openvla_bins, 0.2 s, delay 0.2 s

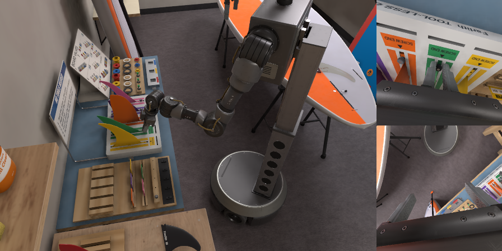R 208 -553 1336, 1 69 73, -46 65 -60, 110. L -228 16 1443, -34 68 65, 17 72 -67, 16. Base. Camera 1105, -1 -68 -73

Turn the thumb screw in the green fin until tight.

128 128 128 128 128 128 255 122 129 127 128 128 128 36 128 128 128
